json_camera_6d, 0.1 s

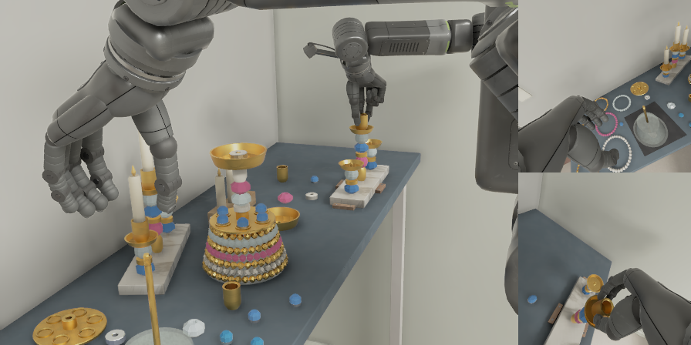R 239 -128 1426, 5 95 32, 49 -30 82, 23, tips 15 27 124, 24 64 124, 6 66 125, -10 43 56, -22 42 51. L -111 19 534, 13 87 48, 91 9 -40, 47, tips 15 -16 124, 21 -78 126, 4 -78 125, -12 -78 122, -27 -80 109. Base. Camera 518, -5 -95 -32
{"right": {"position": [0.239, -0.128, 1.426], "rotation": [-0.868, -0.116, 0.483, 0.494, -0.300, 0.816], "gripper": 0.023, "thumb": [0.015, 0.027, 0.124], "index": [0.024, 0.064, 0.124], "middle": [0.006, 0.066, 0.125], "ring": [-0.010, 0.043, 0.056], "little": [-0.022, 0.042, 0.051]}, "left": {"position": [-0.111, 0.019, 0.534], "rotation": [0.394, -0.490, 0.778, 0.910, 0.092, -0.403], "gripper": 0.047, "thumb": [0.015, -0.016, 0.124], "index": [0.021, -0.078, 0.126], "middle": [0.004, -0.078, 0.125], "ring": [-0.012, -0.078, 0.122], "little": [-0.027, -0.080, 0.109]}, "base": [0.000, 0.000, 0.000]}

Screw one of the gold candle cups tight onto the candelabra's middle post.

{"right": {"position": [0.240, -0.129, 1.426], "rotation": [-0.977, -0.020, 0.214, 0.209, -0.322, 0.923], "gripper": 0.024, "thumb": [0.015, 0.027, 0.124], "index": [0.024, 0.064, 0.124], "middle": [0.006, 0.067, 0.125], "ring": [-0.011, 0.042, 0.056], "little": [-0.021, 0.041, 0.051]}, "left": {"position": [-0.110, 0.019, 0.534], "rotation": [0.394, -0.491, 0.777, 0.910, 0.092, -0.403], "gripper": 0.048, "thumb": [0.015, -0.015, 0.124], "index": [0.021, -0.078, 0.126], "middle": [0.004, -0.078, 0.125], "ring": [-0.012, -0.078, 0.122], "little": [-0.027, -0.080, 0.109]}, "base": [0.000, 0.000, 0.000]}
